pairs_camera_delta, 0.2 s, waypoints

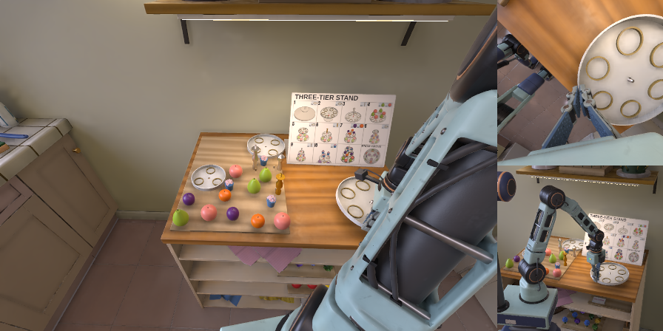R 363 180 631, 2 71 70, 47 -63 63, 1. Base. Camera 619, 0 -74 -67

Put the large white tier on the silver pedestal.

position x=+0 y=-2 z=-2 grip=+14
